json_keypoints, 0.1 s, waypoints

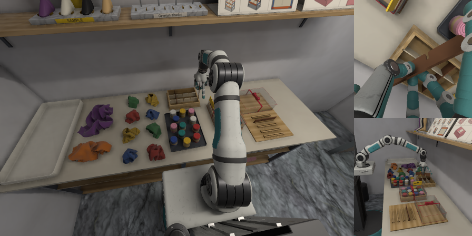R 748 -117 189, 4 -1 -100, 29 96 0, 4, tips 0 -8 146, 101 -33 139, 7 8 147, -6 8 148, -101 -33 138. Base. Camera 16 174 854, 58 -9 -81, -16 -99 0
{"arm": {"points": [743.3, -115.4, 308.5, 744.7, -128.0, 188.6, 751.5, -105.5, 188.6], "thumb": [0.0, -8.4, 146.1], "index": [100.8, -32.9, 138.5], "middle": [6.9, 8.4, 147.4], "ring": [-6.2, 7.9, 148.1], "little": [-100.7, -32.5, 138.4]}, "base": [0.0, 0.0, 0.000]}

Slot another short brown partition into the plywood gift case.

{"arm": {"points": [771.5, -68.7, 308.7, 775.6, -79.4, 188.8, 779.1, -58.9, 188.9], "thumb": [0.0, -4.3, 144.1], "index": [100.8, -33.0, 138.5], "middle": [3.4, 4.6, 144.8], "ring": [-3.0, 3.4, 145.3], "little": [-100.8, -32.3, 138.7]}, "base": [0.6, 0.5, 0.000]}
